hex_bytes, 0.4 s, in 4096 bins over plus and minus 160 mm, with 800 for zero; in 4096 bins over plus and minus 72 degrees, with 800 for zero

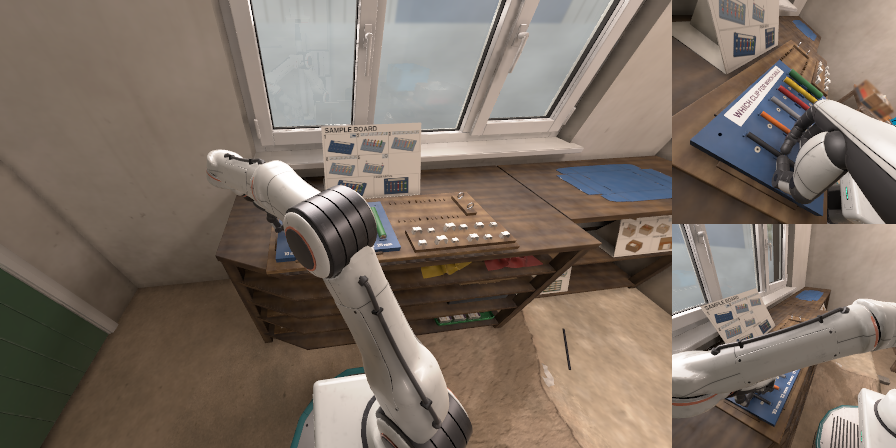R -149 536 555, 1 100 0, 99 -1 12, 0, tips 25 53 155, 26 78 157, 10 64 89, -14 60 79, -31 59 72. Base. Head -7 42. Camera 577, 0 67 74, 100 0 0

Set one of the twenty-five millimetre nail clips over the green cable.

800800800800800800EFD8037A98007F38708008007F28668047E18437F87E7835800800800800800
